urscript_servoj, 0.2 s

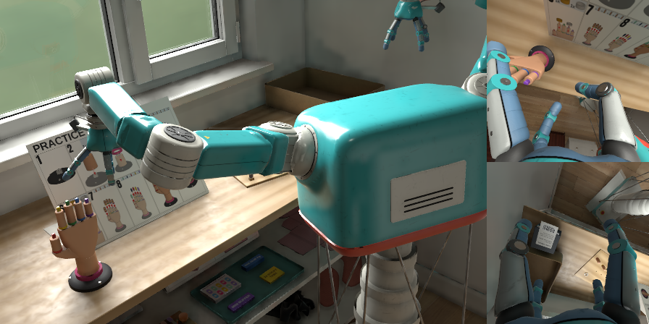R joints 130 78 -93 92 -57 105 131, 437 -323 328, 0 0 -100, 0 100 0, 126, tips 0 -73 123, 72 0 123, 0 72 123, -72 0 123. L joints 89 142 -77 107 -68 100 -20, 191 627 228, 2 2 -100, 99 -12 1, 34, tips 0 24 123, 96 0 108, 0 -23 123, -96 0 109. Torso joints 298. Base. Camera -936 692 797, 84 -28 -46, -35 -93 -7
servoj([2.2628, 1.3618, -1.6273, 1.6015, -0.9987, 1.8317, 2.2935]) # right
rq_move(0) # right
set_thumb([0.000, -0.073, 0.123]) # right
set_index([0.072, 0.000, 0.123]) # right
set_middle([0.000, 0.072, 0.123]) # right
set_ring([-0.072, 0.000, 0.123]) # right
servoj([1.5552, 2.4759, -1.3357, 1.8651, -1.1911, 1.7403, -0.3488]) # left
rq_move(186) # left
set_thumb([0.000, 0.024, 0.123]) # left
set_index([0.096, 0.000, 0.108]) # left
set_middle([0.000, -0.023, 0.123]) # left
set_ring([-0.096, 0.000, 0.109]) # left
set_torso([0.298])
set_base([0.000, 0.000, 0.0000])

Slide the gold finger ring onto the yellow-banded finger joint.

servoj([1.5789, 2.4407, -1.3208, 2.0204, -1.1667, 1.7039, -0.2896]) # left
rq_move(187) # left
set_thumb([0.000, 0.023, 0.124]) # left
set_index([0.096, 0.000, 0.109]) # left
set_ring([-0.096, 0.000, 0.108]) # left
set_base([0.000, 0.000, -0.0001])
